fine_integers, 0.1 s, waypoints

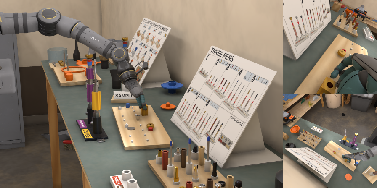R 614 -291 817, 35 -6 -94, -18 -98 0, 20, tips 14 17 90, 14 62 91, 6 37 62. Base. Camera 132 -1833 1339, 28 92 -28, 96 -29 -1
61424,-29146,81674,30498,-2703,5528,2017,1382,1662,9043,1397,6208,9102,556,3670,6180,0,0,0

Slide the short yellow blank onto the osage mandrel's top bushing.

61394,-29186,81242,30517,-2506,5619,2026,1386,1814,9040,1396,6110,9100,557,3684,6147,-22,-8,-1
